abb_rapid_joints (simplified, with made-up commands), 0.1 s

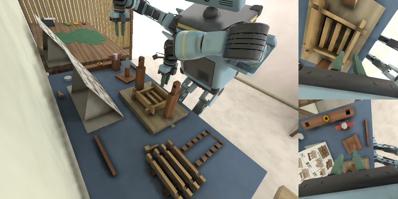R joints 153 74 -105 113 -74 103 -50, 420 -396 298, 1 0 -100, -100 1 -1, 28. L joints 138 13 -110 120 98 -67 24, 355 10 142, 2 -2 -100, -98 -21 -1, 26. Torso joints 392. Base. Camera 849 453 567, -51 -57 -65, -80 59 11
T_ROB_R: MoveAbsJ [152.6,73.6,-104.7,112.5,-74.1,103.1,-50.0], v10, fine, tool0;
T_ROB_R: g_MoveTo 27.8;
T_ROB_L: MoveAbsJ [137.6,13.0,-110.2,120.2,98.4,-66.5,24.5], v10, fine, tool0;
T_ROB_L: g_MoveTo 26.4;
Set_torso [391.9];
Set_base [0.0,0.0,0.0];

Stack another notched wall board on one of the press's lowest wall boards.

T_ROB_R: MoveAbsJ [152.7,73.6,-104.6,112.5,-74.0,103.2,-49.9], v10, fine, tool0;
T_ROB_L: MoveAbsJ [140.5,16.0,-108.2,120.7,102.2,-68.3,30.3], v200, fine, tool0;
